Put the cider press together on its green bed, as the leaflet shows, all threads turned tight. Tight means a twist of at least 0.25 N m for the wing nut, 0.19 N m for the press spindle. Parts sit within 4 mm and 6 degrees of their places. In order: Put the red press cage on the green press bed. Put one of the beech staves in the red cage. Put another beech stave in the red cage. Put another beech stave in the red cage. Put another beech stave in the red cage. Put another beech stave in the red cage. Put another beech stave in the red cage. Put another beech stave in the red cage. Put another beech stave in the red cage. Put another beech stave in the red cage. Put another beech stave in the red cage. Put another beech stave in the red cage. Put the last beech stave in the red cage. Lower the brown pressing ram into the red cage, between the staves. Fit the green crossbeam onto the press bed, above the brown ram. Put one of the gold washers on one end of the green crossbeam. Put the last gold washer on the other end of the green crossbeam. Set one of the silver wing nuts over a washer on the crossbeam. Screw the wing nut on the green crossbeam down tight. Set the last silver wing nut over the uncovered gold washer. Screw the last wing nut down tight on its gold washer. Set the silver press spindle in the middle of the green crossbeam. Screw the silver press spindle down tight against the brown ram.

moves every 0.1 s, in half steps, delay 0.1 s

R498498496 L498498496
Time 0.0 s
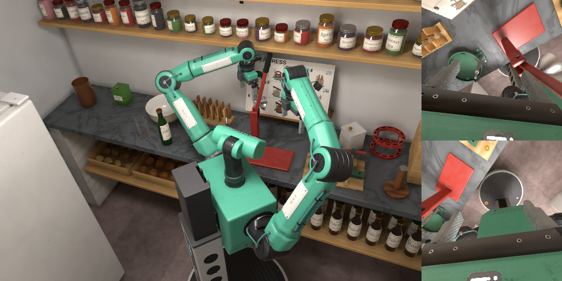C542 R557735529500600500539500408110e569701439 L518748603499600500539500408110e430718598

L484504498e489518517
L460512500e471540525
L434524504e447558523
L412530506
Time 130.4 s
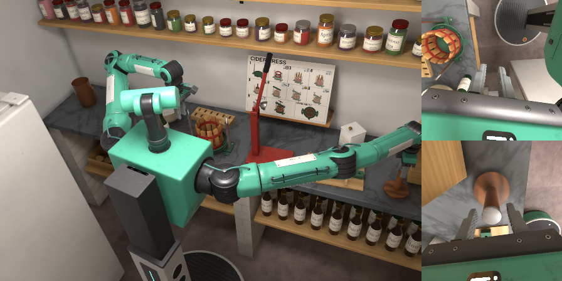C542 R672800514501600501470501405051e588735472 L445737556501600501437501422021e373700614

R496496499500500500469
hold
hold
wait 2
R491496498
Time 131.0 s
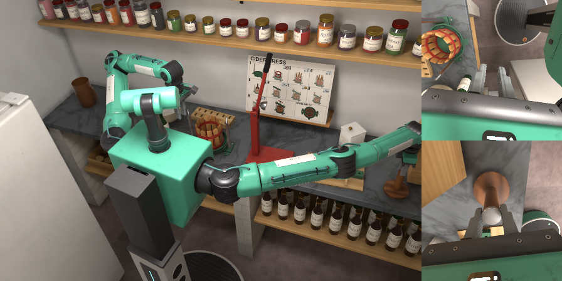C542 R672800514501600500470501405031e588735472 L445737556501600501437501422021e373700614

R490494500
R490494500
hold
hold
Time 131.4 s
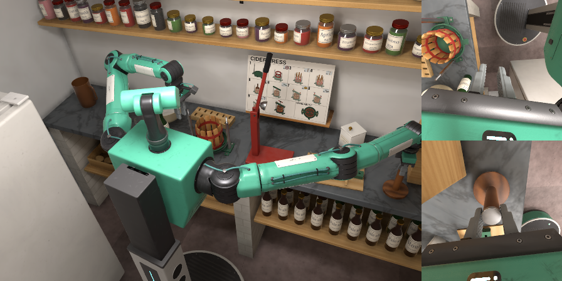C542 R671800514501600501470501405031e588735471 L445737556501600501437501422021e373700614

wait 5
R494492498
R494474498
R490452500
R468440506500498500500
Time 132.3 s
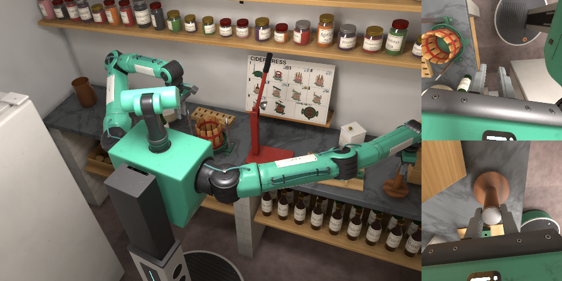C542 R671798514501600500470501405031e588734470 L445737556501600501437501422021e373700614

R440440512500494500500e500456437
R413444519500494500500e498458423
R393450524500494500500e496468426
R381458527502494501500e496482434
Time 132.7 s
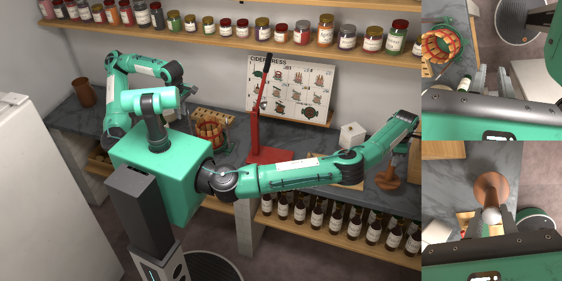C542 R658787518501600500473500404031e588725457 L445737556501600501437501422021e373700614

R375464528500496503500e495488448
R374468529500496503500e493492457
R371470530e495492471
R371470530500496503500
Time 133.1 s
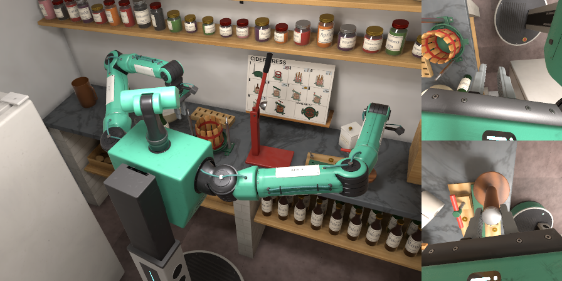C542 R633780524501600500477500403031e587722443 L445737556501600501437501422021e373700614

R372470528
R374472529502498501500
R374470529502498501500
R374470529499496502500e499478517
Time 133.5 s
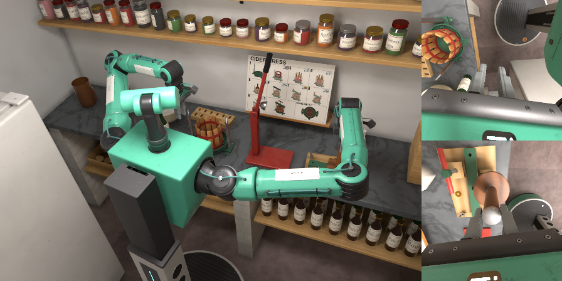C542 R607775531501600501479501402031e586721439 L445737556501600501437501422021e373700614

R373470531499496502500e501474526
R373470531e500472533
R371470530502498501500e500472540
R374468529502496501500e498468549
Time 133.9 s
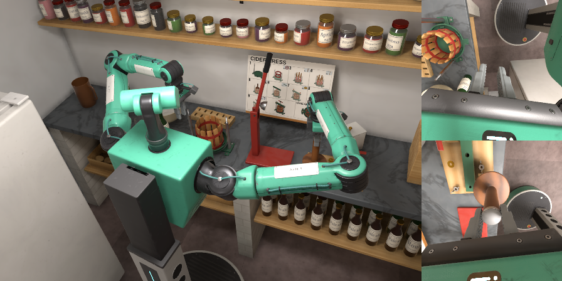C542 R582769537501600500481500402031e586717443 L445737556501600501437501422021e374700614

R374468529e496464558
R374468529500498500500e494460564
R374466529500496500500e489454570
R380464529e486454575
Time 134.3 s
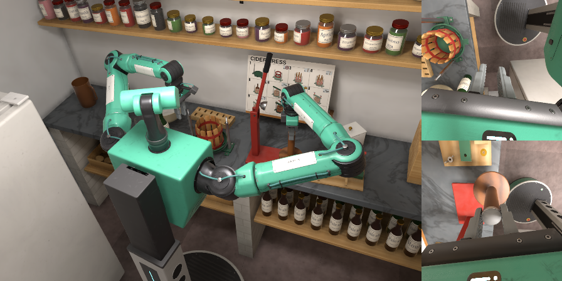C542 R556763543501600501483501401031e585710453 L445737556501600501437501422021e374700614

R392466526e484458571
R415472518502498501500e483466558
R440480512e487476540
R470488507
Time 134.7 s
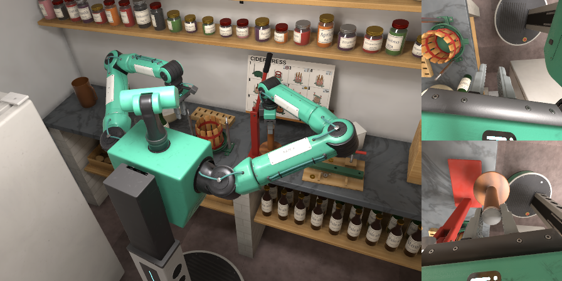C542 R537757548501600501485501401031e582701466 L444737557501600501437501422021e374699614

hold
hold
R498498499
hold
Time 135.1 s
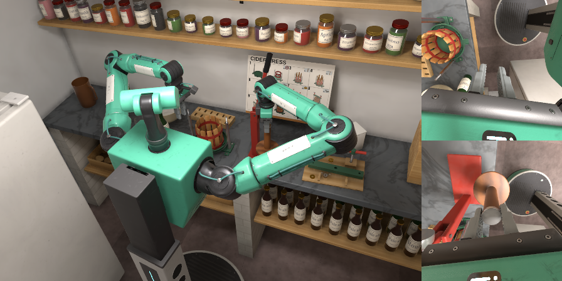C542 R535756549501600501485501401031e581699468 L444737556501600501437501422021e374700614

hold
R498498499
hold
hold
R498498499
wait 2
B498503503
B492513513
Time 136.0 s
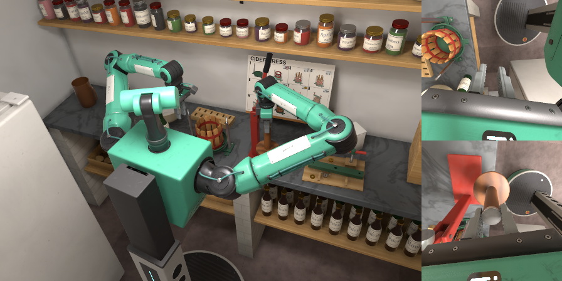C542 R535757549501600501485501401031e581700468 L444737556501600501437501422021e374700614

B483526525
B475538536
B471545543
B470547546
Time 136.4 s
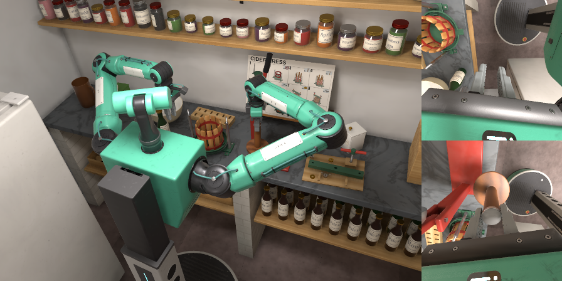C542 R520757555500600501491501400031e570699478 L429737557500600501443501418021e353700610

B471543543
B476535535
B485523523
hold
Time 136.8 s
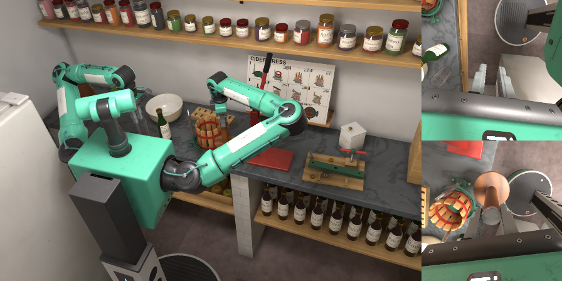C542 R485756564501600501503501400031e548700494 L395737555501600501453501412021e316700599

hold
hold
hold
hold
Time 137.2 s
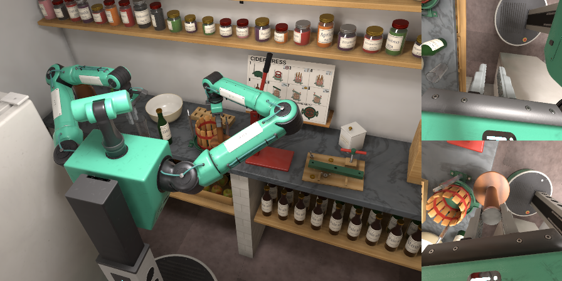C542 R484757566500600501505501400031e545700496 L394737555500600501454501411021e312700597

hold
hold
hold
R500500503
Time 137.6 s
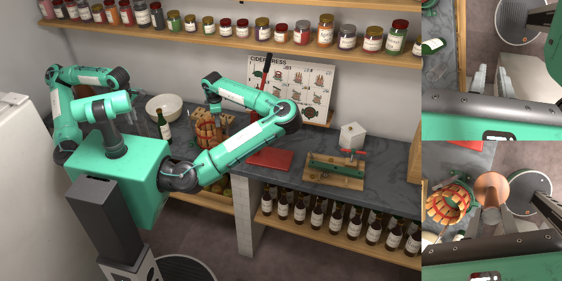C542 R482757565501600502505502400031e545700496 L392737554501600501454501411021e311699597

R485500519500502500500
R469498544500504500500
R458498578500506500500
R453496607500508500500e443484600
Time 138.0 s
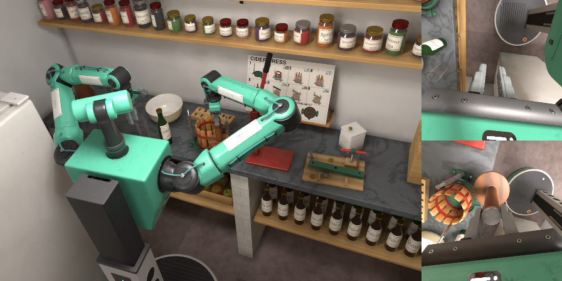C542 R480757570500600501504501400031e542698501 L393737554500600501454501411021e312700597

R453494623500506500500e432486604
R458492627502506501500e428492601
R466496620502508501500e429502592
R472500605500510500500
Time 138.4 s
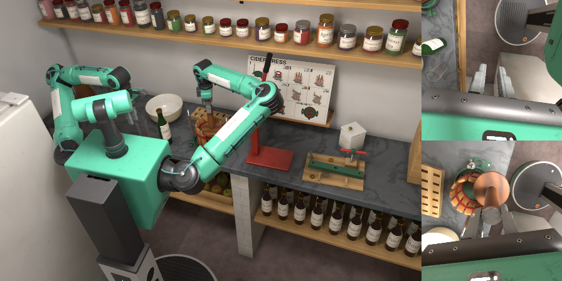C542 R471756595500600500499500400031e529696522 L393737555500600501454501411021e312700597

R482516572500508500500
R491524541501504498500
R499520514501502498500
hold
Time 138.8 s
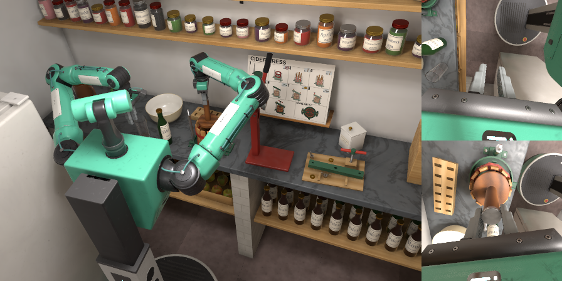C542 R467759612500600500493500400031e520698534 L392737555501600501454501411021e312699597

hold
hold
hold
hold
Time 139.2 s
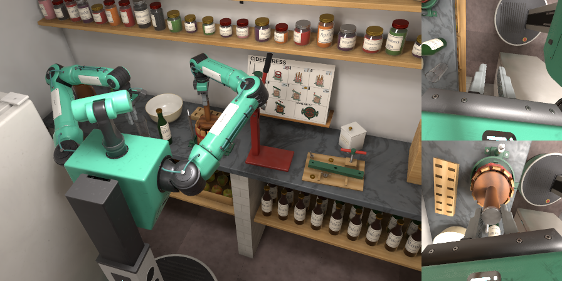C542 R467760612500600500493500400031e519699535 L392737554501600501454501411021e312699597

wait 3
R496508495
R492520491500502500500
R493532492
R498536496
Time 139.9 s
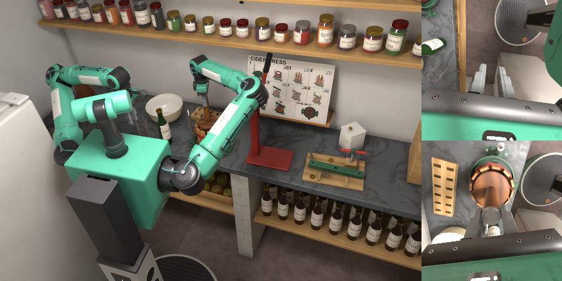C542 R467763611500600500493500400031e520700535 L392737554501600501454501411021e312699597

R500532497
R500526497
R500522497
R500528497
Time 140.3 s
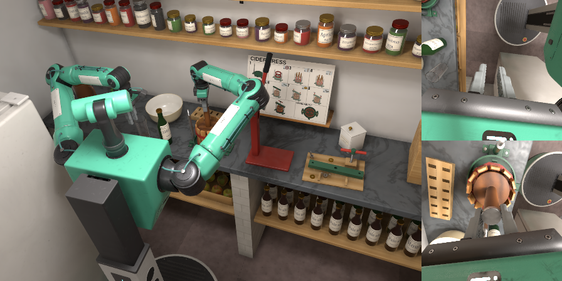C542 R466770611500600500492500400031e520703536 L393737554501600501454501411021e312699597

R500544497e498516509
R500558497
R500562497
R500560497
